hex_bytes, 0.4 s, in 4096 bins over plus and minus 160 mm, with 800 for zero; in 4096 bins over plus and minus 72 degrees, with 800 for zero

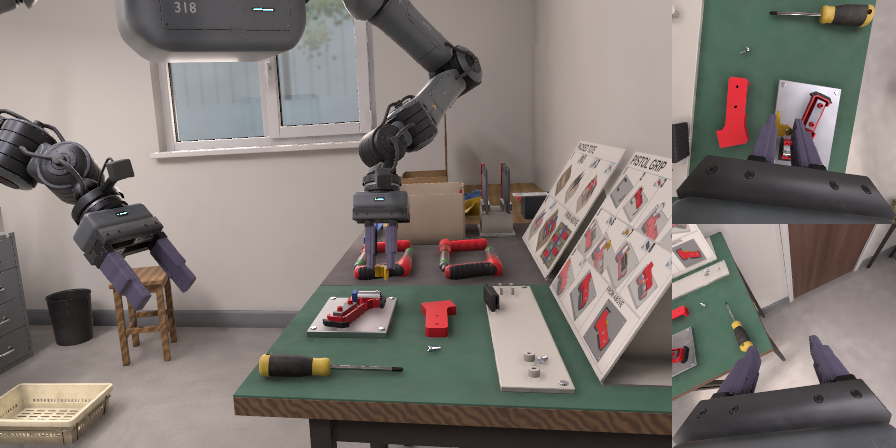R -234 192 710, 62 71 -34, -49 0 -87, 68. L 64 243 974, -8 94 -33, -97 0 23, 23. Base. Camera 350, -1 17 99, 100 6 0

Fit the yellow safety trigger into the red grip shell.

80080080080080080046172A95085176A7FF9AED15800800800
